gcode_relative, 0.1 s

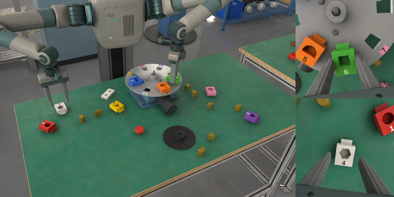R 428 -393 881, 0 0 -100, 21 -98 0, 66. L 484 190 956, -1 0 -100, -81 58 1, 48. Base. Camera 1550 -297 1717, -75 25 -61, 29 96 2

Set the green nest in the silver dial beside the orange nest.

T2 G91 G1 X0.1 Y-0.3 Z-1.7 A0.0 B0.0 C0.0 S37.5
